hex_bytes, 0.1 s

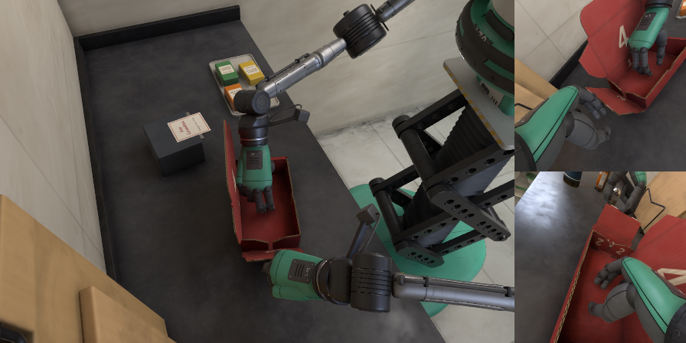R 23 726 489, 15 99 0, -9 2 -100, 32, tips 16 22 125, 24 69 126, 6 67 124, -10 40 66, -22 39 60. L 65 666 280, 6 98 20, 94 1 -33, 22, tips 16 -28 124, 24 -65 125, 6 -65 125, -10 -40 66, -22 -39 60. Base. Camera 743, 0 79 61, 100 0 0

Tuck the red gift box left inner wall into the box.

800800800800800800B267FC8107F880080080080180E80880080080080080080080A7F67FC800800800C34800800800800800800800800800800800800800800800800800800
